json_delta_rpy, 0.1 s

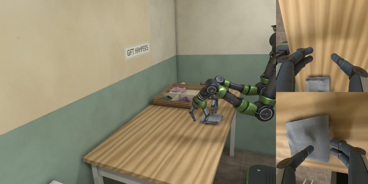R 491 62 830, 2 27 -96, -5 -96 -27, 39, tips 0 -29 145, 12 27 147, -12 27 147. L 523 389 897, 0 0 -100, 99 -10 0, 43, tips 0 31 145, 12 -29 147, -12 -29 147. Base. Camera 237 1667 1500, 46 -84 -29, -88 -46 -8

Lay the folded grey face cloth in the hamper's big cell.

{"right": {"position": {"x": -0.5, "y": 0.4, "z": -5.9}}}
